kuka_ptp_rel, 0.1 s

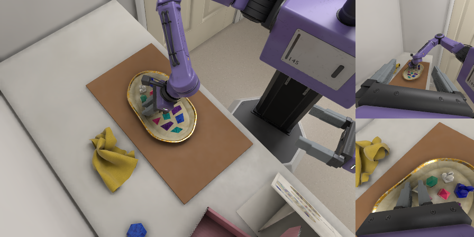R joints 130 64 35 124 29 93 85, 492 -380 36, 38 -47 -80, -77 -64 1, 20. L joints 145 67 47 126 29 -41 90, 411 56 336, 7 -99 -7, -98 -6 -18, 94. Torso joints 647. Camera 799 -31 928, -35 -25 -91, -60 80 1

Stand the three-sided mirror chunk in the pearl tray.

R: GRIP(11.7)
